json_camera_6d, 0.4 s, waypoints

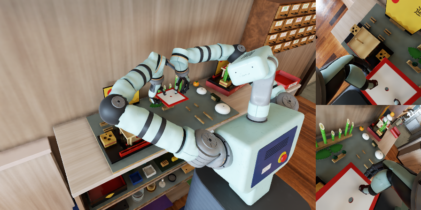R 108 -67 971, -31 84 44, 77 -5 64, 26, tips 13 20 104, 20 58 105, 5 58 105. L 18 -38 915, 54 34 77, 62 -78 -10, 27, tips 13 -20 105, 20 -59 106, 5 -59 105. Base. Camera 1584, 5 -78 -62
{"right": {"position": [0.108, -0.067, 0.971], "rotation": [-0.559, -0.533, 0.635, 0.770, -0.049, 0.636], "gripper": 0.026, "thumb": [0.013, 0.020, 0.104], "index": [0.020, 0.058, 0.105], "middle": [0.005, 0.058, 0.105]}, "left": {"position": [0.018, -0.038, 0.915], "rotation": [-0.565, -0.530, 0.632, 0.621, -0.778, -0.096], "gripper": 0.027, "thumb": [0.013, -0.020, 0.105], "index": [0.020, -0.059, 0.106], "middle": [0.005, -0.059, 0.105]}, "base": [0.000, 0.000, 0.000]}

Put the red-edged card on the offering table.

{"right": {"position": [0.108, -0.067, 0.971], "rotation": [-0.559, -0.534, 0.634, 0.769, -0.048, 0.637], "gripper": 0.024, "thumb": [0.013, 0.020, 0.104], "index": [0.020, 0.056, 0.105], "middle": [0.005, 0.057, 0.105]}, "left": {"position": [0.019, -0.038, 0.916], "rotation": [-0.565, -0.530, 0.632, 0.620, -0.778, -0.098], "gripper": 0.024, "thumb": [0.013, -0.020, 0.105], "index": [0.020, -0.059, 0.106], "middle": [0.005, -0.054, 0.105]}, "base": [0.002, 0.011, 0.000]}
